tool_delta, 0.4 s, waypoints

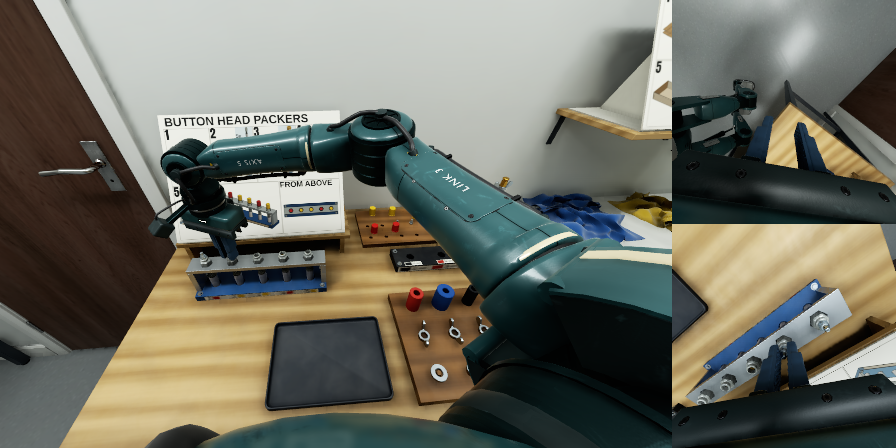R -230 378 370, 2 100 2, -95 1 32, 10. L -436 256 7, -1 100 0, -50 -1 86, 29. Base. Head -30 39. Camera 494, 0 63 78, 100 0 0

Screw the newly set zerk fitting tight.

R499500500500500606496 L500500500 B500500500
